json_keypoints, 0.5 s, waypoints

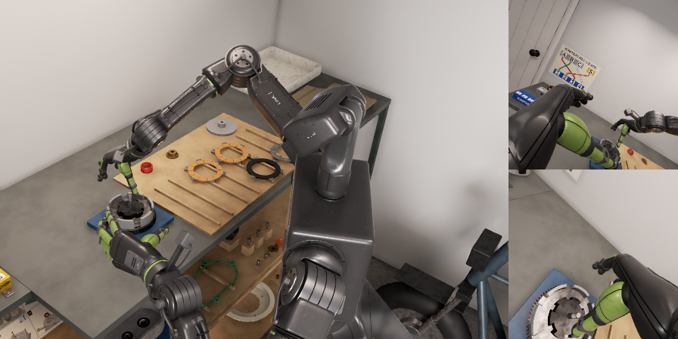R 560 -236 126, -1 0 -100, 91 -41 -1, 96, tips 16 -11 123, 24 105 125, 5 103 126, -10 40 66, -21 39 59. L 408 108 304, 16 -96 -24, -97 -10 -24, 96, tips 15 12 123, 21 -106 124, 4 -106 125, -13 -107 122, -28 -104 102. Base. Camera 135 987 1107, 4 -81 -58, -99 -11 9
{"right": {"points": [560.5, -236.2, 246.2, 506.9, -212.3, 126.5, 612.9, -259.4, 125.8], "thumb": [15.9, -11.0, 123.5], "index": [23.8, 105.2, 124.5], "middle": [5.5, 103.4, 125.5], "ring": [-9.6, 40.2, 66.0], "little": [-21.3, 39.2, 59.2]}, "left": {"points": [388.7, 223.3, 332.2, 351.7, 102.4, 290.1, 463.8, 114.2, 317.4], "thumb": [15.0, 12.0, 123.1], "index": [21.1, -105.6, 124.2], "middle": [4.0, -106.2, 125.3], "ring": [-12.6, -106.9, 121.5], "little": [-28.2, -104.4, 102.2]}, "base": [0.0, 0.0, 0.000]}

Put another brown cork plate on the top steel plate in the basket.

{"right": {"points": [537.7, -254.9, 256.3, 508.1, -240.7, 132.3, 590.5, -278.1, 141.7], "thumb": [15.2, 6.0, 124.3], "index": [23.7, 91.9, 125.5], "middle": [6.4, 87.4, 125.6], "ring": [-9.6, 40.2, 66.1], "little": [-21.0, 39.3, 58.6]}, "left": {"points": [388.7, 223.4, 332.1, 351.7, 102.5, 290.1, 463.8, 114.3, 317.5]}, "base": [0.0, 0.1, 0.000]}
